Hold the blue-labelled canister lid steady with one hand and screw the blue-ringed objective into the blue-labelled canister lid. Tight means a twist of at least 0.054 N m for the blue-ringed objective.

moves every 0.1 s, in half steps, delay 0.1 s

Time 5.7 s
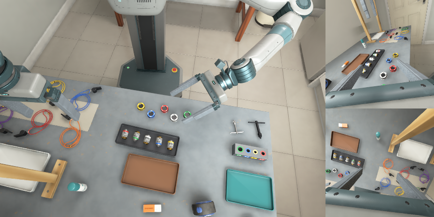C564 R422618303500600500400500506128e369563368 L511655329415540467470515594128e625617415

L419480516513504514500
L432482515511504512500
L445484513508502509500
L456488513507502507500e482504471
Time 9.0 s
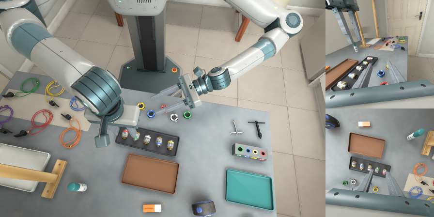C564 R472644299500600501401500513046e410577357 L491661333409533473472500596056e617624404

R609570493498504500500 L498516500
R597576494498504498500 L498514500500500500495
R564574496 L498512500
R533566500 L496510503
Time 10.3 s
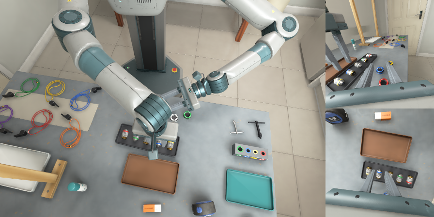C564 R496665297500600500401500516036e437592359 L491666333409532473472500596045e616628404

hold
R495496507
R495494507
hold
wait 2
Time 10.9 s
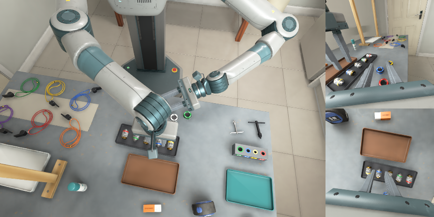C564 R495665297500600500401500516036e436591359 L491666333409532473472500596045e616628404

R498514502500498500500 L489512498
R500530500 L480524494
R500544500500496500500 L476536490
R500544500 L478536490
R500540502 L483532495
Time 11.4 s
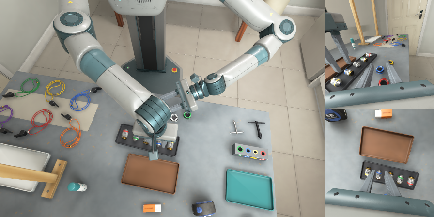C564 R495669297500600500401500515036e437594359 L489669332409532473472500596045e614631402

R499534504 L487528498
R497522505
L496508501
R496502503
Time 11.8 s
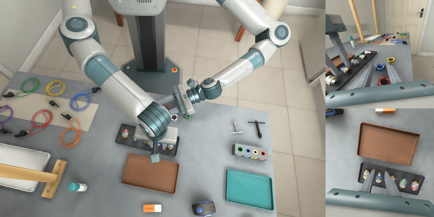C564 R496675297500600500401500514036e438598360 L487674331409532473472500596045e612635402

hold
R498498502500500500484 L498498502500500500485
hold
hold
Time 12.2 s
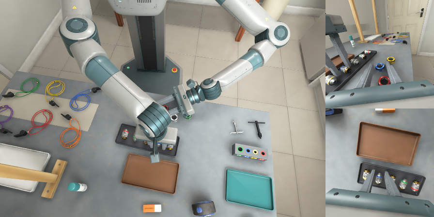C564 R496676296500600500401500514027e439598360 L487675331409532473472500596045e612635401

hold
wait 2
R497472505 L496484503
R497448505498498500500 L496468503
R496432509491494496500 L498458502
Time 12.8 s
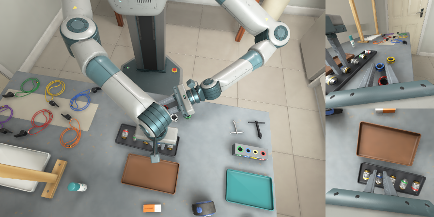C564 R496675297500600500401500514023e439598360 L487674331409532473472500596034e612635401

R495432515484490491500e419442483 L498458502
R494438522477486486500e393442482 L498460502
R493446528472480483500e385450486 L496456503e506468489
R494454532470476481500 L498452502
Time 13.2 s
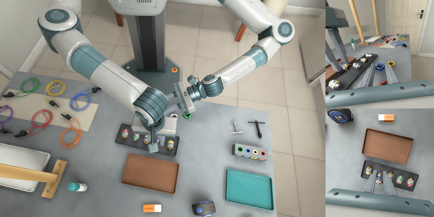C564 R495665298504600492400504509023e427588357 L487668331409532473472500596034e613630400

R494458534468474480500 L498446500
R492462534465474478500 L498448502
R492466534465474478500 L498446502
R492466534465474478500 L498448502
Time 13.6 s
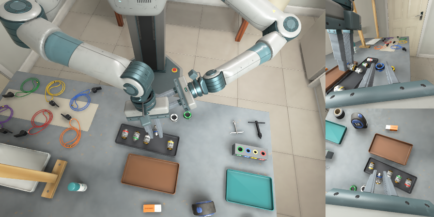C564 R495658302516595474401515493023e407582356 L487660331409532473472500596034e615624399

R494468534465474478500 L496450503
R494468534465474478500 L496458503
R494470534465474478500 L496472503
R494470534463474479500 L498484502
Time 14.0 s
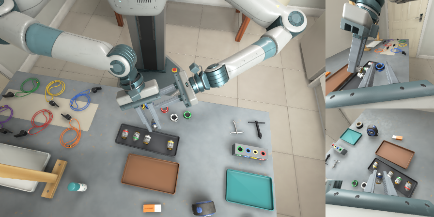C564 R494653308532585459406524475023e391580358 L487652331409532473472500596034e616619398

R494470534463474479500
R494470534463474479500
R494468532463474479500
R492468532463474479500
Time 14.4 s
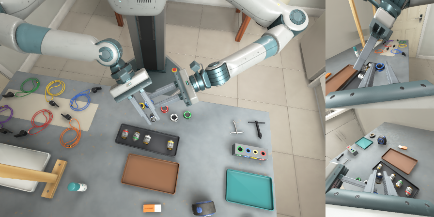C564 R493648313549570448414527456023e377585361 L487650331409532473472500596034e616618398

R492468532463476479500
R492470532463476479500
R494470534463474479500e435586535
R495470536464474481500e437602541
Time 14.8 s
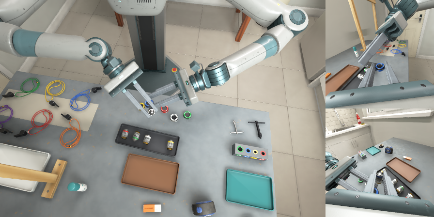C564 R492643317564552443425525439023e365596365 L486650331409532474472500596034e616618398

R495468538466472480500e442620550
R495468538465472478500e448628557
R495468536465474476500e457630561
R495470536463474477500e465626564
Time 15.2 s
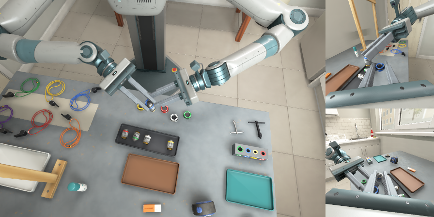C564 R491638322577533445438518424024e355614372 L487650331409532473472500596034e616618398

R492474530463476477500e474618564
R491480528463476479500e481604561
R493492526468478480500e488590555
R494508522472482483500e495574546
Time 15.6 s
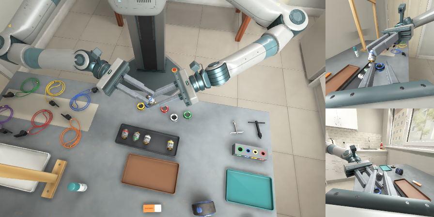C564 R490634328588512453452508413023e350633383 L487650331409532473472500596034e616618398

R495528515e501560536
R497536507e505548527
R499530504498498498500
hold
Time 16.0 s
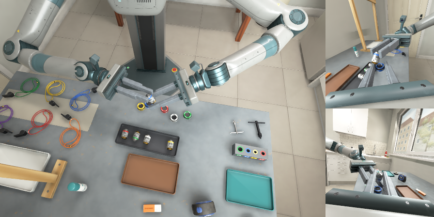C564 R489637330592500460460501408023e349644389 L487650331409532473472500596034e616618398

hold
hold
R498510500504502509500 L496514503
R498518500509504517500e498468480 L496534503
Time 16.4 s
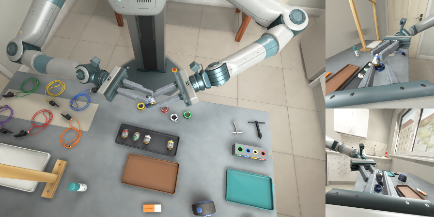C564 R490639330592499460460500408023e350645390 L487651331409533473472499596034e616618398

R500528500514504528500e496448468 L498554502
R500532502517504533500 L500564502
R498536502520504539500 L500566502
R498538502521504543500 L498568502500500498500
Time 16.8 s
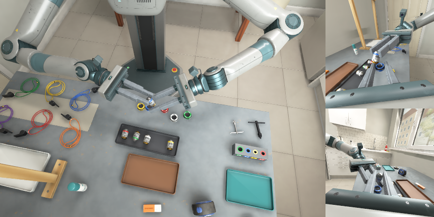C564 R490643330590513458458501409023e349639387 L486658331409532473472500596034e615623399

R496540501521504545500 L498566502
R496542501521506545500 L498564502
R496544501521506545500 L500552502
R496546503521506543500 L500536500
